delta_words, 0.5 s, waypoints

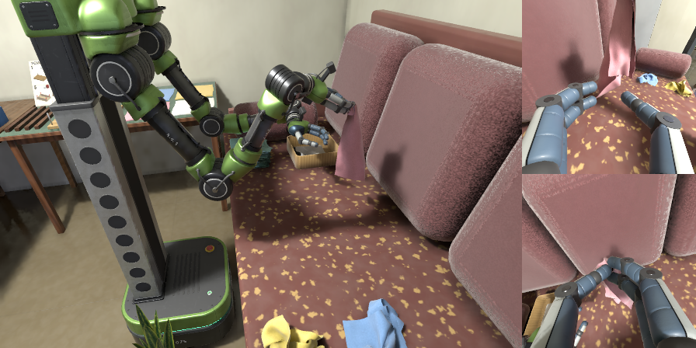R 233 341 867, 86 50 13, 7 15 -99, 0, tips 0 -5 145, 12 7 147, -12 2 146. L 185 530 1006, 59 15 -80, -81 0 -59, 34, tips 0 26 145, 12 -25 146, -12 -25 146. Base. Camera 1454, -3 55 84, 100 5 0

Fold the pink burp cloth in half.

R away 1 tipaway 0t500525485i500478489m500480489 L right 0 tipaway 0 open 1t500500500i500500500m500500500 B500500500
